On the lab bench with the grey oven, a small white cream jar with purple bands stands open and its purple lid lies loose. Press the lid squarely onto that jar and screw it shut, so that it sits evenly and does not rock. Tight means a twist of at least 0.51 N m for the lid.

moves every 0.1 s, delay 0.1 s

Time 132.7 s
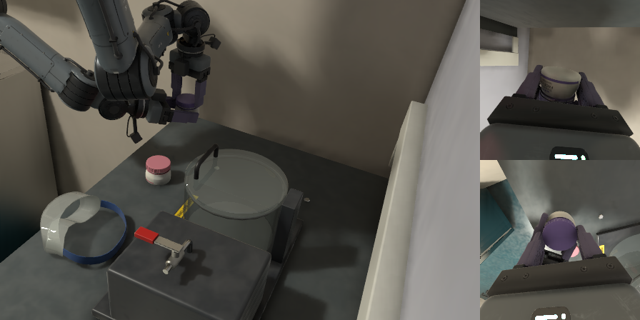C535 R483640508500600500587500451060e461587430 L486648510588524541458500591062e365586496

R501499501501502500500
R501499501501510500500
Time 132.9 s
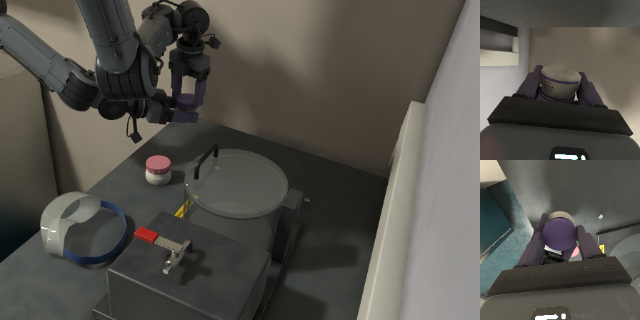C535 R483639508500600500587500451060e461587430 L486647510588524541458500591062e365586497

R501499501500516499500
R501499501500512499500
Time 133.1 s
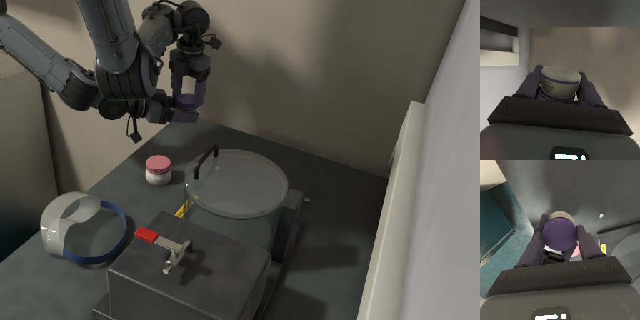C535 R483640508500600500584500446060e461587430 L486647509588524541458500591062e365586497

hold
hold
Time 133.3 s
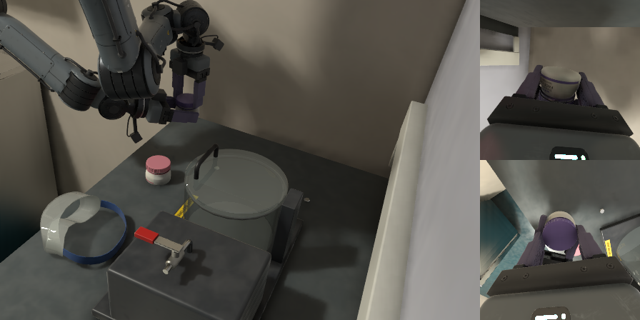C535 R483639508500600500579500439060e462586431 L486647509588524540459501591062e365587497

hold
R501499501501511500500
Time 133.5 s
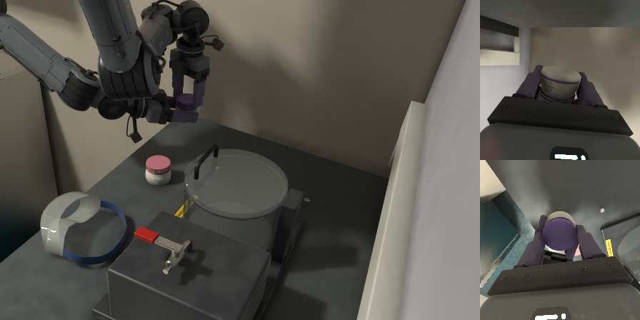C535 R483639508500600500579500439060e462586431 L486647509589524540459501591062e365587497

R501499501501518500500
R501499502500514500500
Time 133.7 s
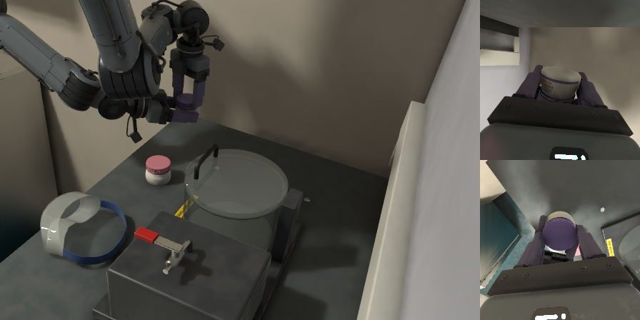C535 R483639508500600500573500432060e463586431 L486647509589524540459500591062e364587497

hold
hold
